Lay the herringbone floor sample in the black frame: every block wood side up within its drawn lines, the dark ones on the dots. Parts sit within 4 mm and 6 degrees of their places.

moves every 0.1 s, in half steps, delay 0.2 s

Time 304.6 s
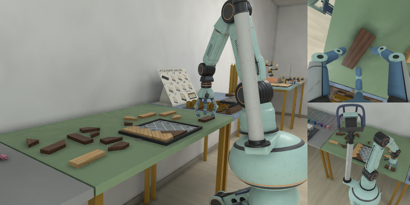C510 R574575590503600498423504563070t500457647i537521646m463521646e590446539

R500504500
R500508498
R500512498
R498516500
R498516500
R500512500
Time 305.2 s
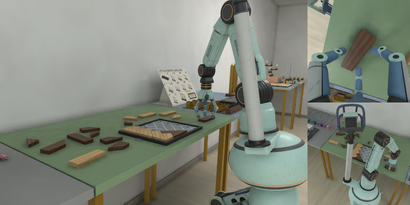C510 R574577590503600498423504563070t500457647i537521646m463521646e590446540

R500508500t500504500i495497500m505497500
R500506500t500505500i496498500m504498500
Rt500505500i496498500m504498500
Rt500505500i496498500m504498500
Rt500505500i496498500m504498500
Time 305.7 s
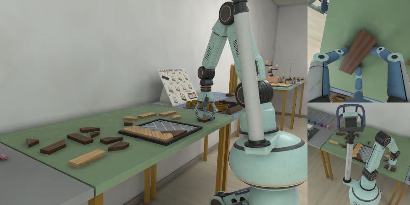C510 R574580590503600498423504563063t500461647i534520646m466520646e588447543

Rt500505500i496498500m504498500
Rt500499500i496497500m499500500
Rt500499500
Rt500503499i499498500m501498500
Rt500509498i497497499m506496499
Rt500512497i493495497m511493497
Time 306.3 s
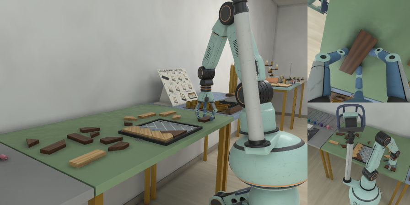C510 R574580590503600498423504563057t500462647i529518647m468519646e588447543

R500498500t500512497i491494497m511492497
R500488500i491492497
R500478500500502500500i494492498m505492498
R496468496i494493497m506493497
R487464489500504500500
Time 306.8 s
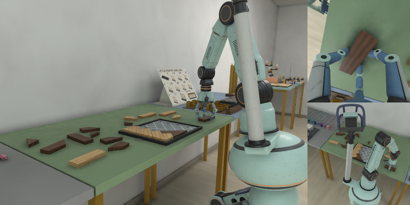C510 R574579590503600498423504563049t500465647i526518645m475518646e589447542

R465470474500510502500
R441482456500518502500
R419494439502524502500
R407498426502526502500
R402500416500528504500
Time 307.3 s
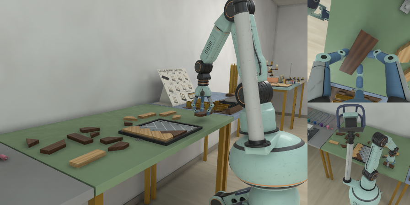C510 R566571584502600498428503570047t500465647i523517645m476517645e592444534

R404500414498530504500
R408500412494530503500
R413500409488530499500
R417500405484530498500
R418500399482530498500
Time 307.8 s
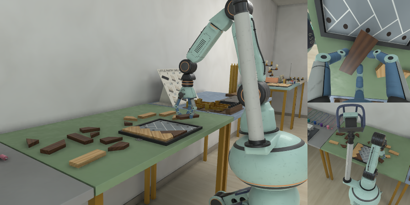C510 R541571562501600498449502586046t500465647i523517645m477517645e590444532

R424500400479528496500
R426502400477528495500
R436504411479526494500
R449506425483522494500
R466506451485514496500
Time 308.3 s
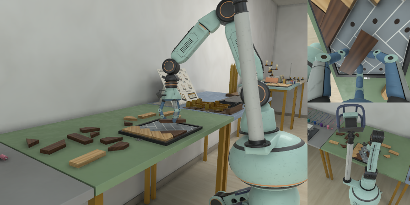C510 R520571536503598483475518595046t500465647i523517645m477517645e578448534

R483504476490506499500
R493502493
R498502498498502500500
hold
R500500500
